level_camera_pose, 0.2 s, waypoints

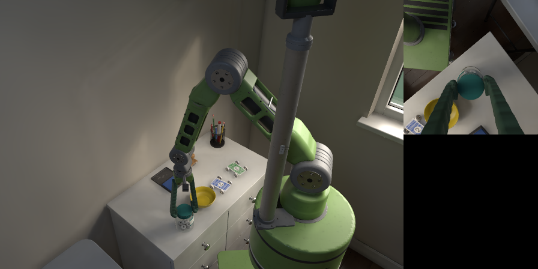R -66 1187 979, 0 100 0, -96 0 -29, 65. Camera 1299, 0 63 78, 100 -1 0
R483797495500600500404500471065

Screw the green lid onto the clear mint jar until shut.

R483799495500600500400500504057
